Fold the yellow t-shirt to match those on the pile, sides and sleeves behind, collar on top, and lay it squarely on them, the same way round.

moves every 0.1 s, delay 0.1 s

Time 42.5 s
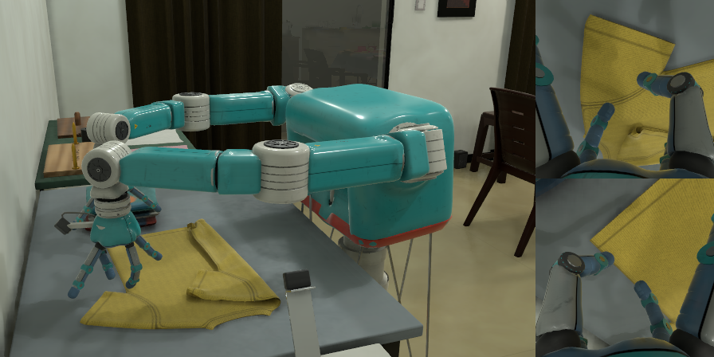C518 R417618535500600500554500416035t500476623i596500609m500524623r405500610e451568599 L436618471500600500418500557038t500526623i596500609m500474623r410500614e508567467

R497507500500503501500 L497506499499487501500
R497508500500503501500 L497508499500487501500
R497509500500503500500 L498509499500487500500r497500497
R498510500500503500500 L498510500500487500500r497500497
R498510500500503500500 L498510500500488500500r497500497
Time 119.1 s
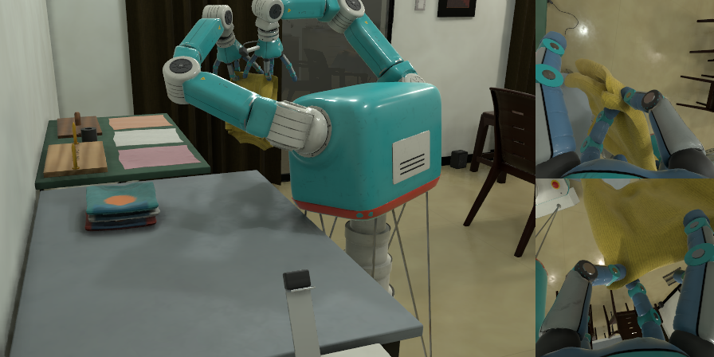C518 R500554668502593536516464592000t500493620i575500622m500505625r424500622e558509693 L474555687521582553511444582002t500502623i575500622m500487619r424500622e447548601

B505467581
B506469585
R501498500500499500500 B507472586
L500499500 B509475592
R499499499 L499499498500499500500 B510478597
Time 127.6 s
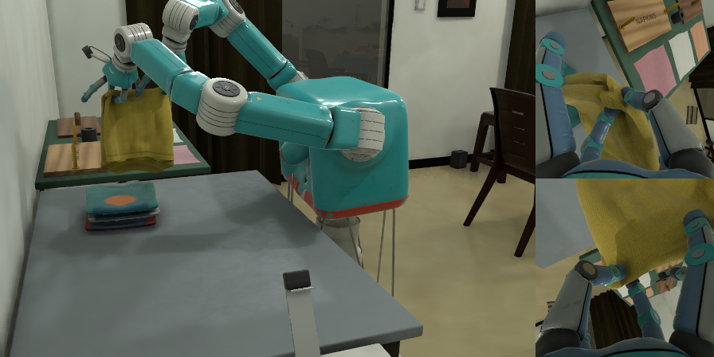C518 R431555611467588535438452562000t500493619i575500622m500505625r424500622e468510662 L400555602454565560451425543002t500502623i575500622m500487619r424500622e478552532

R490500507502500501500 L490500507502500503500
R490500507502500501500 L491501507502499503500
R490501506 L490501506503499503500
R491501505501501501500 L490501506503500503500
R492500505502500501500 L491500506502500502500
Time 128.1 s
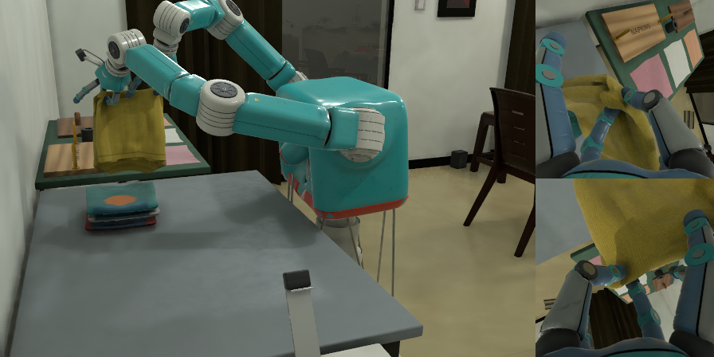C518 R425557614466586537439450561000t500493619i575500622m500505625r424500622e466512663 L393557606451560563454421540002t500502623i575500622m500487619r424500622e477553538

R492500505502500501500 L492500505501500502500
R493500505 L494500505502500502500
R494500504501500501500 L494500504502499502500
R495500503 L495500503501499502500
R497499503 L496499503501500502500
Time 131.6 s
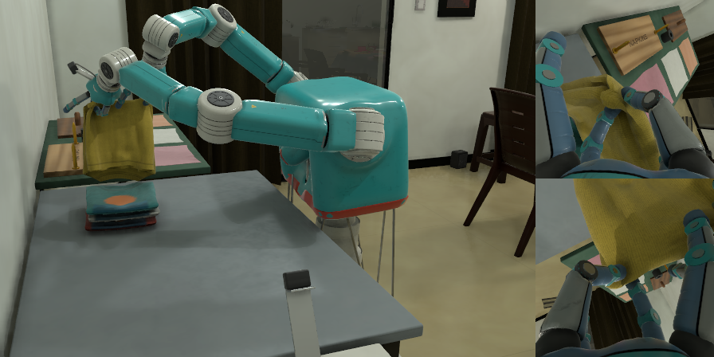C518 R418564616465585540441447560000t500493619i575500622m500505625r424500622e461517663 L386564608447554565459416536002t500502623i575500622m500487619r424500622e475559542

R504510489497499500500 L503510489
R504510488497500500500 L504510489499501499500
R504509488498500500500 L504510489
R504510488498500500500 L504510488499500499500
R504511487497499500500 L503511487
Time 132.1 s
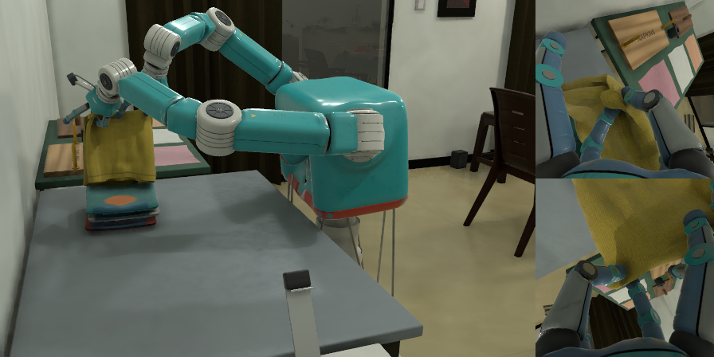C518 R419570610465586536440450562000t500493619i575500622m500505625r424500622e460519660 L387570602448555565459417537002t500502623i575500622m500487619r424500622e476564535

R504511487497499500500 L503510487500501499500
R504510486497499500500 L504511486500501498500
R504511485497499501500 L504511485499500498500
R504512485497500501500 L504512485499500498500
R505512485496500500500 L504511485500501498500
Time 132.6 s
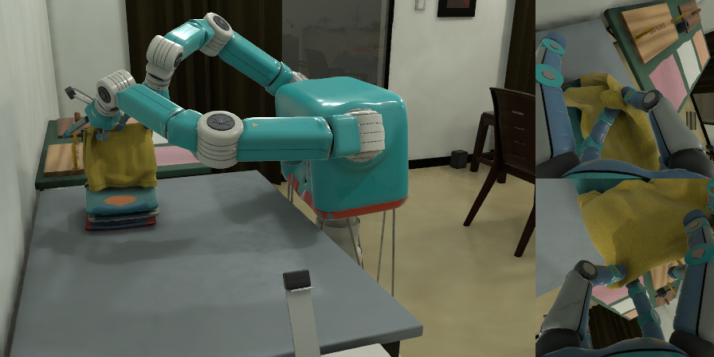C518 R421577602464588531439453564000t500493619i575500622m500505625r424500622e459523655 L389578594450558565456419538002t500502623i575500622m500487619r424500622e477568528

R504511485496499500500 L504512485500501498500
R504511486497499500500 L504512485499501498500
R504512487497500500500 L504512486498501497500
R504512487496500500500 L504511487498501497500
R504512486496500501500 L504511487498501498500
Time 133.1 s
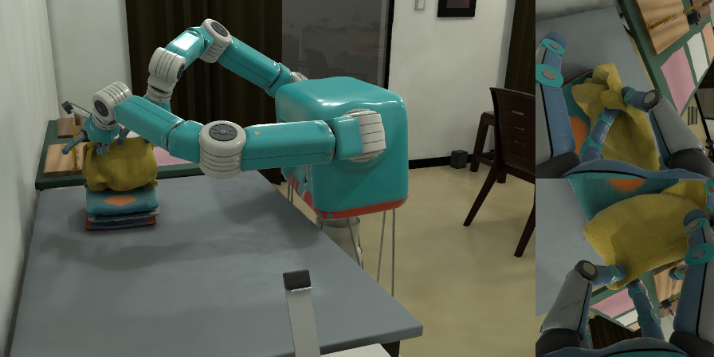C518 R423585594464590525439457566000t500493619i575500622m500505625r424500622e459527651 L391585585454561564453422541002t500502623i575500622m500487619r424500622e479572522

R504511487497500501500 L504511487498501498500
R504511487497500500500 L504511487498501498500
R504511488496500500500 L503511487498501498500
R504511488496499501500 L503511488498501497500
R504510489 L503511488
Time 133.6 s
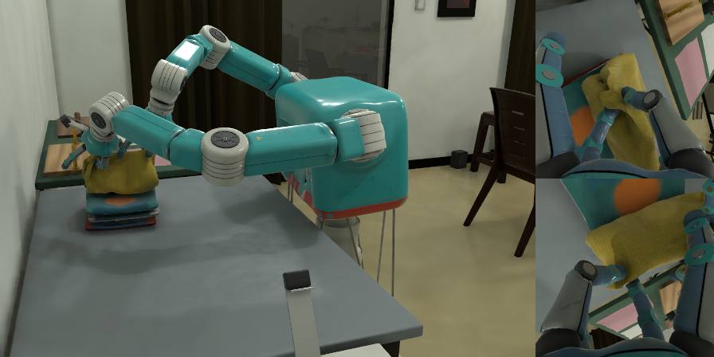C518 R424592586464591519439461569000t500493619i575500622m500505625r424500622e458531646 L393592578458565563451425544002t500502623i575500622m500487619r424500622e480575518

R504510489498500500500 L504510489498501498500
R504511488497500500500 L504510488498501498500
R503511488497499500500 L503511488498501498500
R503511488497499500500 L503511488498501498500
R504511488497499500500 L503511488498500499500
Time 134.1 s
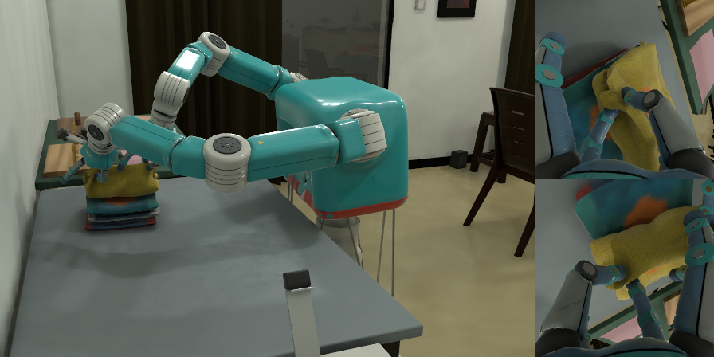C518 R426599579463592515438464570000t500493619i575500622m500505625r424500622e458535642 L394599571462569561449429548002t500502623i575500622m500487619r424500622e482577516

R504510488497500501500 L503510488498500499500
R503510489498500501500 L503509489498501498500
R502508491498499500500 L503508491
R502507493498499500500 L503507492498500499500
R502504495 L502504494
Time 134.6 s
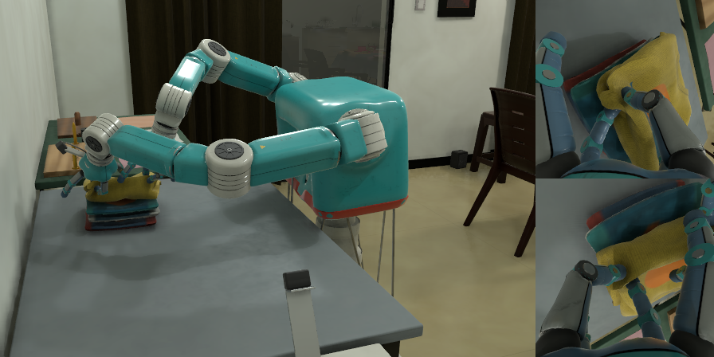C518 R427605574463592510438467571000t500493619i575500622m500505625r424500622e459540638 L396605565464572560447432550002t500502623i575500622m500487619r424500622e483580513

R502502496499500500500e498507498 L502502496
R502501498e497506501
R501500500e498503501
hold
hold
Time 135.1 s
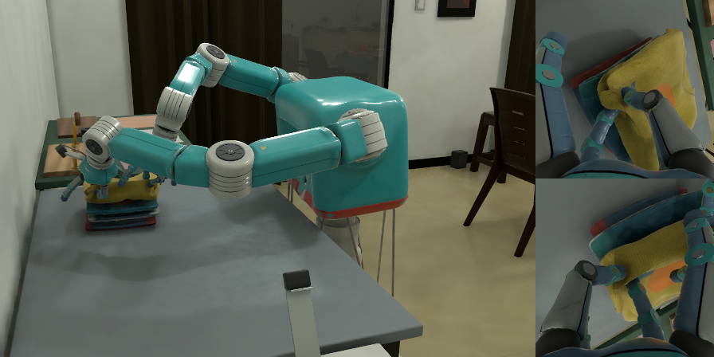C518 R428607572463592509438468571000t500493619i575500622m500505625r424500622e458542637 L396607564464573559447432551002t500502623i575500622m500487619r424500622e484580512

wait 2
R501499499 L501500500500500499500
R501500499 L501501499
R501503498 L501502497
R502504497499500501500e498507498 L501504496
R502505495e497511499 L501505495500501499500
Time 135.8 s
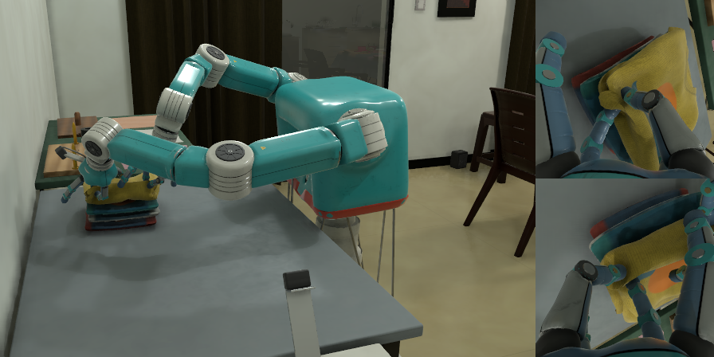C518 R428608572463592509438468571000t500493619i575500622m500505625r424500622e458543637 L396608563465573559446433551002t500502623i575500622m500487619r424500622e484580512

R501506496e498511498 L501506495
R501506495499500500500e500508496 L501506495
R501506495e500508496 L502506494500500499500
R502505496499500501500e499508496 L502505495
R502505497e499507498 L501505497500501499500
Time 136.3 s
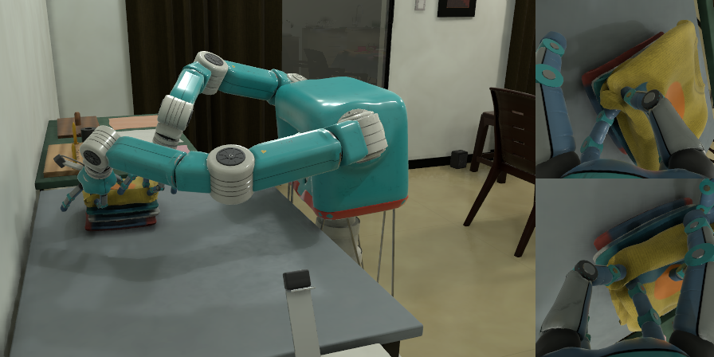C518 R428611569462592508438469572000t500493619i575500622m500505625r424500622e458548635 L396612560467573559446434552002t500502623i575500622m500487619r424500622e484582512

R501504497499500500500e498508500 L501504497
Re497509500 L501503498
R500501499 L501503498
hold
hold
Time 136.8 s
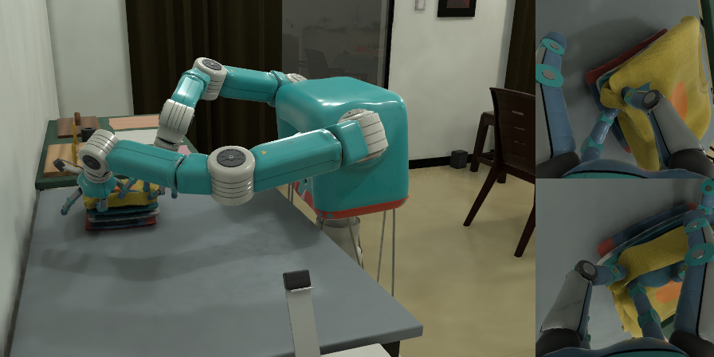C518 R428613568462592507438469572000t500493619i575500622m500505625r424500622e457552635 L397613559468573560446434552002t500502623i575500622m500487619r424500622e484583512

hold
R501499500t500518486i502500499m500463462r498500499 L500501499t500475479i502500499m500529479r498500499
R501498499499500500500t500506495i510500495m500481482r490500495 L500499499t500492491i510500495m500516492r490500495
R500496499t500490502i512500494m500507496r488500493 L501498499499499499500t500512499i513500493m500497502r487500493
R500496500t500484504i514500491m500517498r484500489 L501497498t500519500i516500490m500490504r484500489
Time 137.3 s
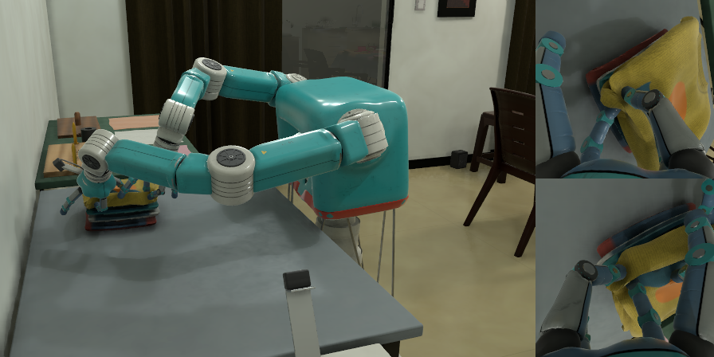C518 R428613567462592506438470573000t500493619i577500621m500506625r422500621e457551635 L397613559468573560446434552003t500503623i577500621m500487619r422500621e484583512

R501496500499500500500t500481505i510500493m500519499r488500491 L501496499499500500500t500519500i513500491m500486505r489500491
R502497499r491500493 L501497499499500500500t500515501i510500492m500488504
R502497498498500499500t500496501i505500496m500507501r494500495 L502498498499500499500t500505500i505500496m500495501r494500495
R502497497498500499500t500501500 L502498497t500499500i503500498m500499500
R502498497498500499500m500499501 L502497497499500499500r495500496
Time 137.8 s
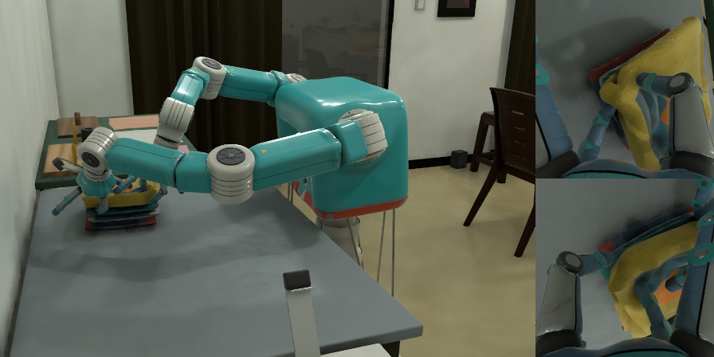C518 R429612566463593504438472573036t500475623i590500614m500524622r405500610e456551636 L397613558468575558445436553036t500526623i595500609m500476624r409500613e484582512

R503498496498499499500i503500497 L502497497
R503498496498499499500i503500497 L502498497m500501500
R502498497498500499500i503500497 L502499497499500499500
R502498497498500499500 L502498497
R502498498i505500495 L502498498
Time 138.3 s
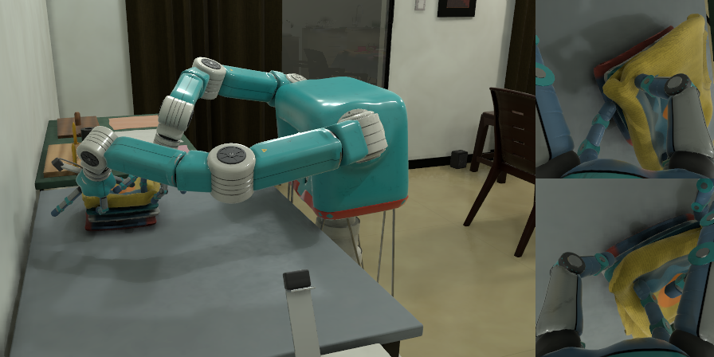C518 R430612564465594501437476574033t500477623i592500612m500523623r404500608e456551636 L398612556470576557444437554033t500523623i596500609m500477623r404500609e484581511

R502499499499500499500 L502498498
R502499499i503500497
Ri503500497
hold
hold
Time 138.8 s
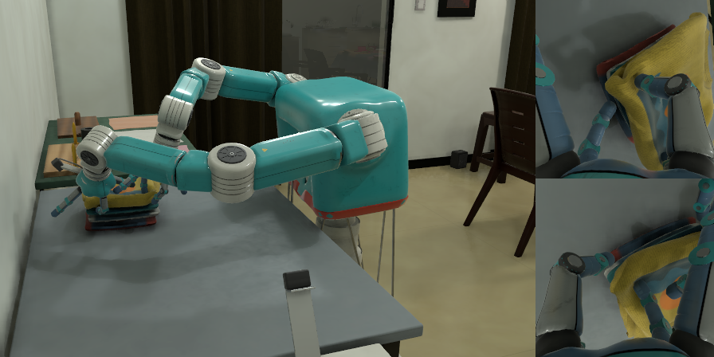C518 R430612564466594499436478574033t500477623i592500612m500523623r404500608e456551636 L398612555470576557443438554032t500523623i596500609m500477623r404500609e485581510

R501498499i505500495 L501499499499501500500
R502498498499500500500 L501500498
R503498497498499500500 L502500497
R503498497497499500500i503500497 L503501496500501499500
R503498496497500499500i503500497 L503500495
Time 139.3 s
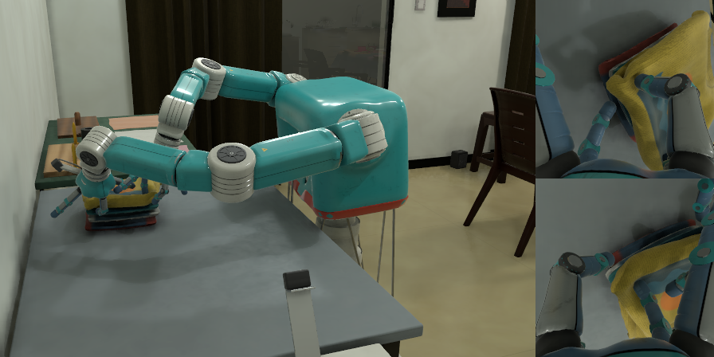C518 R431611563466594498436479574033t500477623i593500611m500523623r404500608e456551636 L398613554470577557444438555032t500523623i596500609m500477623r404500609e485581510

R503498496497499499500 L502499495499500499500
R503498495497499499500 L502499494499500499500
R503498495497500499500 L503498494499501498500
R505498494497499499500 L503498492
R505498493497499499500 L503497492499500498500
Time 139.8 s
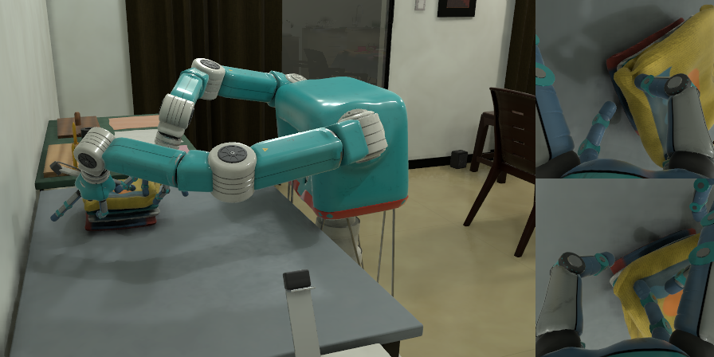C518 R432611560468594492435484574033t500477623i593500612m500523623r404500608e456552636 L399613551473578556443440556032t500523623i596500609m500477623r404500609e485580510

R505497493496499499500 L503497492499500498500
R505497493496499499500 L502497492499501498500
R504497494496500499500 L502498492499501498500
R504498495497500499500 L502498494499500498500
R503498497498500499500 L502498496499500499500
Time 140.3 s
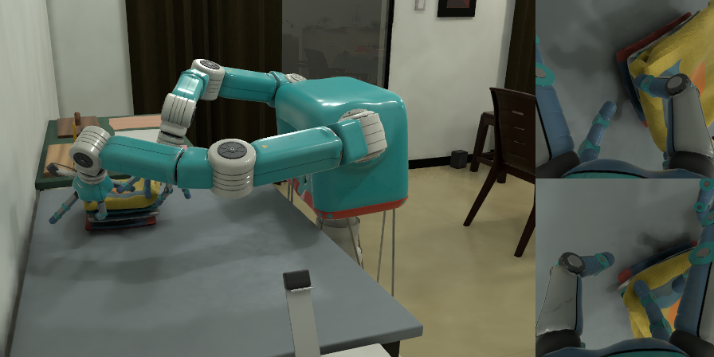C518 R434611556470594485434491574033t500477623i593500612m500523623r404500608e456552636 L400613547477580555441443558032t500523623i596500609m500477623r404500609e484579510

R502498498 L501498497
R501498499499500500500 L501498498499500500500
L501498500
R501499500
R501499500
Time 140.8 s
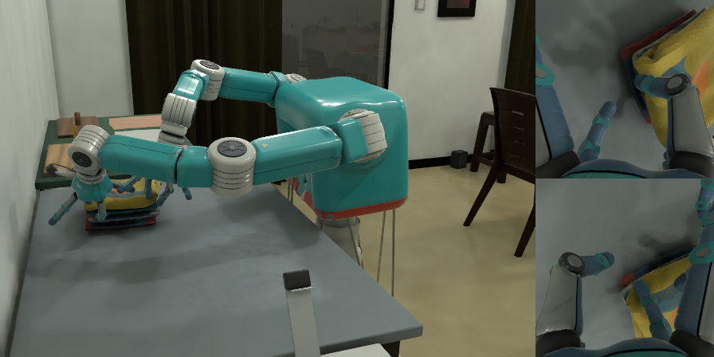C518 R435610555471594483433493574033t500477623i593500612m500523623r404500608e456552636 L401612545478581554441445559032t500523623i596500609m500477623r404500609e484578510

hold
hold
hold
R500498501
hold
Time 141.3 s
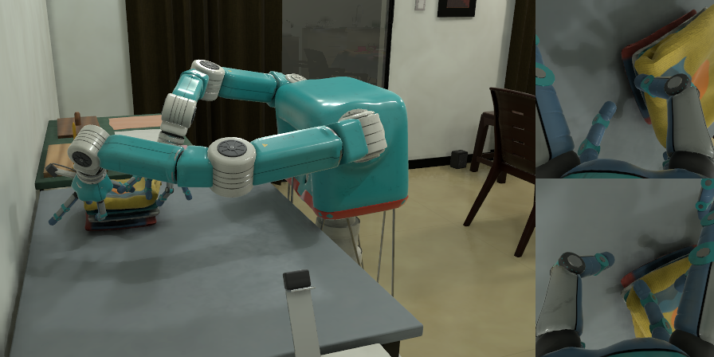C518 R435610555471594483433493574033t500477623i593500612m500523623r404500608e456552636 L401613545478581554441445559032t500523623i596500609m500477623r404500609e484578510

hold
R501499500
hold
R502498500t500492500m500508500 L500497500t500509501m500492500
R503496501t500483500m500517500 L500496500t500517501m500483500
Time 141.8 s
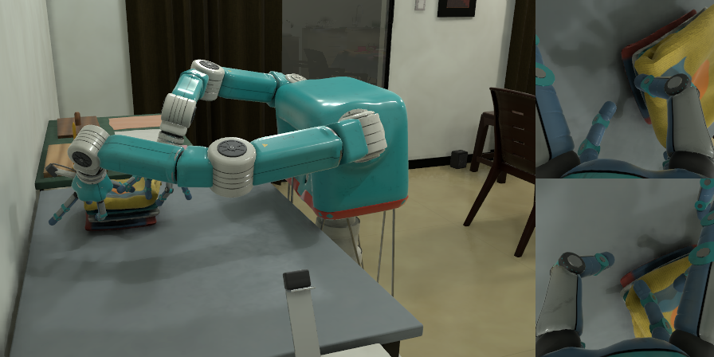C518 R435610555471594483433493574033t500477623i593500612m500523623r404500608e456552636 L401613545478581554441445559032t500523623i596500609m500477623r404500609e484578510

R504494501501499500500t500476500m500524500 L500493500t500524500m500476500
R506492502t500473500m500528500 L499490500t500527500m500472500
R509491502502499500500t500472500m500529500 L499488500499499501500t500527499m500471499
R509489503t500475500m500529499 L499486500t500526500m500471499
R510489503502499500500 L499485499499500501500t500517500
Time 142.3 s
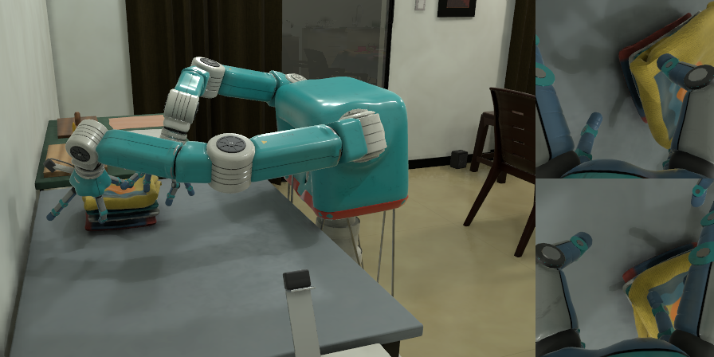C518 R437608556471595484433492573094t500445624i593500612m500552624r404500608e456550636 L400609545477581553441445559093t500554624i596500609m500448624r404500609e484576511

R509489503502499500500 L499486501499500501500
R508490503502499500500t500496499 L500487501499499501500t500504499
R508490504503498500500m500501500 L501487500499499501500
R508490504503497500500 L501486501499500502500
R508490505504496500500 L500485502
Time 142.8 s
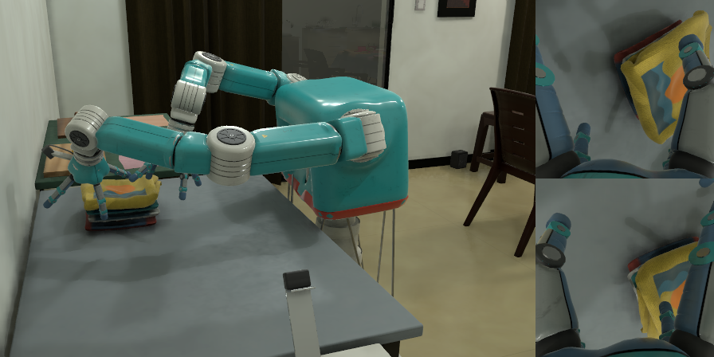C518 R442603558472595488431489571126t500428623i593500612m500573623r404500608e457546637 L399602545475582552441445559126t500572623i596500609m500427623r404500609e484572511

R509489505504494499500 L500485503499499501500
R510489506505493499500 L500484504499499501500
R509489507505493500500 L500484504499500502500
R509489507506492500500 L500483504499500502500
R510489507506491500500 L499482504499499502500
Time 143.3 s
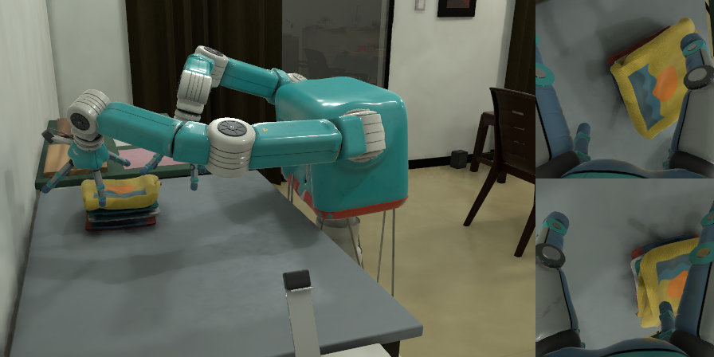C518 R446598561473596493423483562126t500427623i593500612m500573623r404500608e458543637 L399595546473582550442444560126t500573623i596500609m500427623r404500609e483568511

R510489507506491500500 L499483505498499502500
R509488508506491499500 L500483506
R509488508506490499500 L500483506499500502500
R508489508506490499500 L499484505499499502500
R509490508506490499500 L499483505499499502500
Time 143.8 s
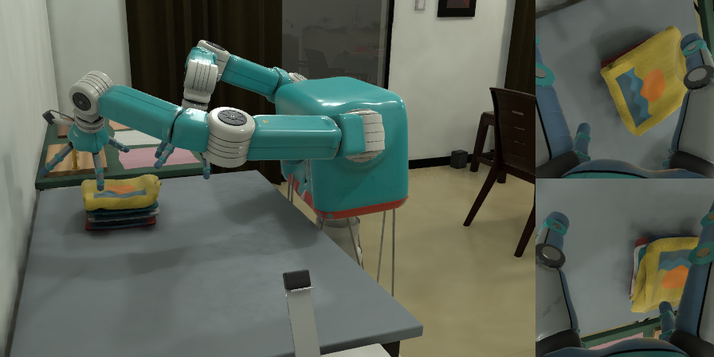C518 R451592565475597499413478545126t500427623i593500612m500573623r404500608e459539638 L398586549469582548443444561126t500573623i596500609m500427623r404500609e483563513

R509490508506490499500 L500484505498500501500
R508490508506490499500 L500485505498500501500
R507491507505491499500 L500486505499499502500
R507492506505492498500 L500487505
R506492506505492498500 L500488504499500501500
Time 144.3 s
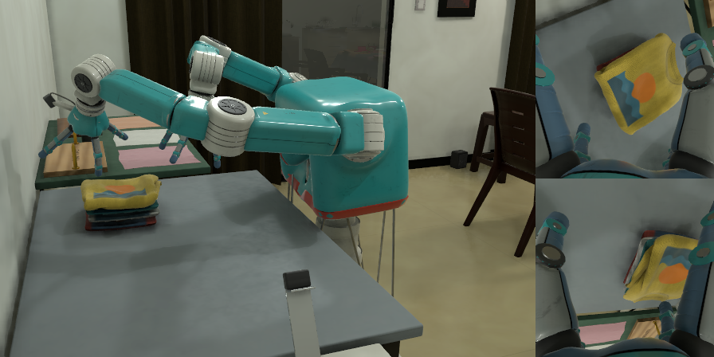C518 R455587570476597505406476525126t500427623i593500612m500573623r404500608e460536639 L397578552466583545444444561126t500573623i596500609m500427623r404500609e482558515

R506492506504493499500 L500489504499500501500
R505493505503494499500 L500490504
R504495504503495499500 L500492503499500501500
R503496503502496500500 L500494502
R502497502502498500500 L500495501
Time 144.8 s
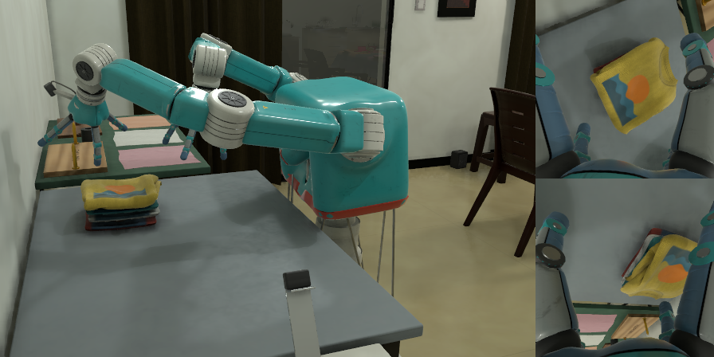C518 R457584573478597510403477511126t500427623i593500612m500573623r404500608e460535640 L397574554465583544445444562126t500573623i596500609m500427623r404500609e482555518

R502497501501499500500 L501496501
hold
hold
hold
R500500501 L502500499501499500500t500491500m500509500
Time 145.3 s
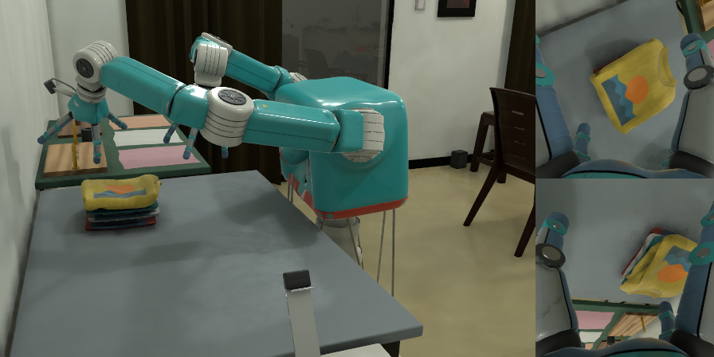C518 R458584573478597511403477508126t500427623i593500612m500573623r404500608e460535640 L397573554465583543445444562126t500573623i596500609m500427623r404500609e482554518

R500500502 L503502498501497498500t500487500m500513500
R501501503 L505505497502495496500t500488500m500512500
R501503505 L507507497503493495500t500491500m500511500
R501504507 L509510495504491494500t500493500m500511500
R500505508 L510512494504490493500t500494500m500505500
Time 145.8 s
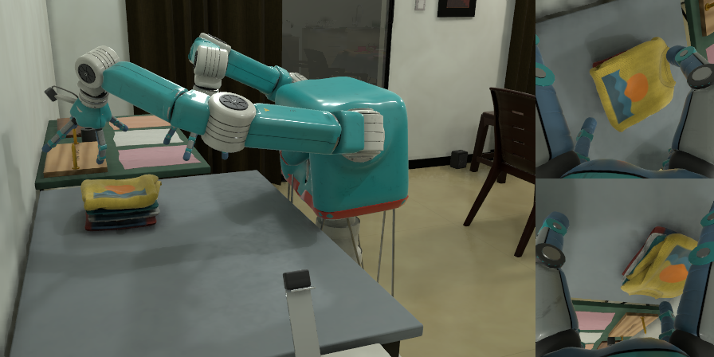C518 R458585575478597511403477508126t500427623i593500612m500573623r404500608e459535641 L399576552466583544436445554103t500559623i596500609m500442623r404500609e483556515

R500506509 L511514494504489491500t500495500m500504500
R500507509 L511514494505488491500m500501500
R500507510 L511516494505487490500t500497501i499500501m500515500r501500501
R500507511499500499500 L512516494505487490500t500501500i500500499m500503500r500500499
R500508512 L511516496504488490500t500497500
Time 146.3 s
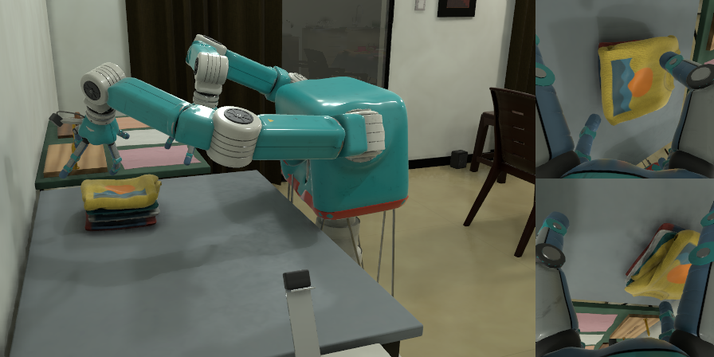C518 R457589580478597510403477509126t500427623i593500612m500573623r404500608e456536645 L404585549471585544417454533086t500552624i596500609m500453624r404500609e486562507

R500509512 L510516497504488491500e505513491
R500509511 L510515499504488491500e504514493
R499509511 L509515499503489492500t500499500i502500498r498500498e503510494
R500509511 L507514501503490492500i502500498r498500498
R500509511 L507515502503491492500i502500498r498500498
